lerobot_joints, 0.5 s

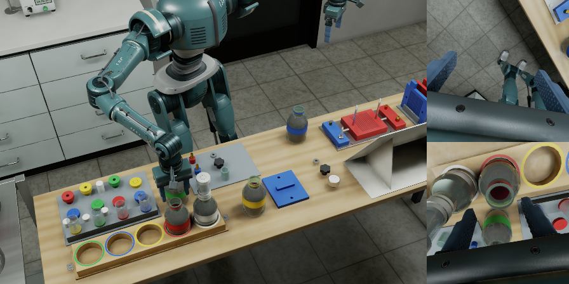R joints 85 68 -92 75 90 -82 29, 483 -489 985, 0 0 -100, -37 -93 0, 64. L joints 105 84 -91 110 -84 102 -136, 372 420 1119, 1 0 -100, 29 -96 1, 110. Torso joints 470. Base. Camera 1334 -1057 2169, -55 47 -69, 68 73 -3
{"right_j1.pos": 84.8, "right_j2.pos": 67.8, "right_j3.pos": -92.4, "right_j4.pos": 75.4, "right_j5.pos": 89.9, "right_j6.pos": -82.4, "right_j7.pos": 29.5, "right_grip.pos": 59, "left_j1.pos": 105.3, "left_j2.pos": 84.1, "left_j3.pos": -90.9, "left_j4.pos": 110.3, "left_j5.pos": -83.5, "left_j6.pos": 102.3, "left_j7.pos": -136.1, "left_grip.pos": 100, "t1.pos": 469.9, "forward.pos": 0.0, "left.pos": 0.0, "turn_left.pos": 0.0}

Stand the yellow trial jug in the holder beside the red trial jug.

{"right_j1.pos": 88.4, "right_j2.pos": 65.6, "right_j3.pos": -91.8, "right_j4.pos": 91.0, "right_j5.pos": 89.2, "right_j6.pos": -86.8, "right_j7.pos": 47.2, "right_grip.pos": 59, "left_j1.pos": 105.0, "left_j2.pos": 84.2, "left_j3.pos": -91.1, "left_j4.pos": 110.4, "left_j5.pos": -83.7, "left_j6.pos": 101.8, "left_j7.pos": -136.2, "left_grip.pos": 100, "t1.pos": 472.6, "forward.pos": -0.2, "left.pos": -0.1, "turn_left.pos": 0.0}
